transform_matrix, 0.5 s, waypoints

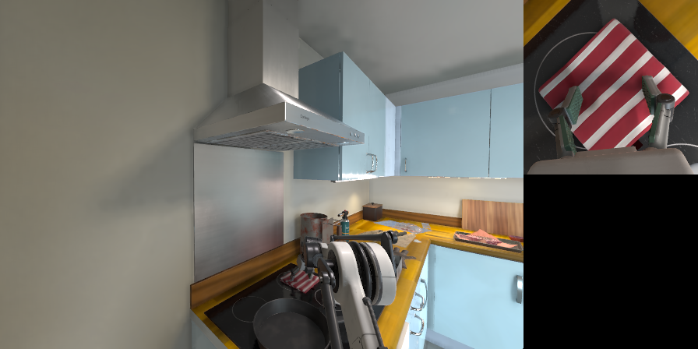R 903 -424 17, 51 -11 -86, -21 -98 0, 85. Base. Camera 62 164 570, 92 -40 -2, -40 -92 0
matrix: 0.837 -0.207 0.506 0.903 -0.176 -0.978 -0.109 -0.424 0.517 0.002 -0.856 0.017; gripper: 0.085
base: 0.000 0.000 0.000

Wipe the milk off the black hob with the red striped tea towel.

matrix: 0.839 -0.207 0.503 0.847 -0.178 -0.978 -0.106 -0.450 0.514 0.000 -0.858 0.014; gripper: 0.082
base: 0.001 0.000 0.000
